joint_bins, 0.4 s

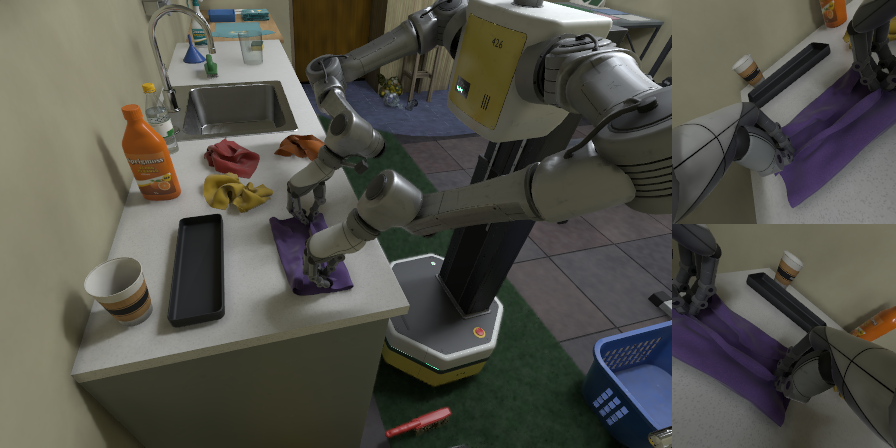R joints 67 19 -81 103 30 -87 97, 595 112 950, 0 3 -100, 100 7 0, 0, tips 18 46 133, 25 59 135, 7 58 134, -11 54 131. L joints 80 76 -115 121 20 -38 99, 600 296 950, -1 -4 -100, -99 11 0, 0, tips 19 -50 132, 25 -59 135, 6 -58 135, -11 -53 131. Torso joints 792. Base. Camera 727 755 1505, -23 -72 -66, -96 28 3

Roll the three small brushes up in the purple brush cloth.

128 128 128 126 128 129 127 0 128 128 128 128 128 128 128 128 128 128 128 128 127 126 129 126 128 128 128 0 128 128 128 128 128 128 128 128 128 128 128 128 128 128 128 128
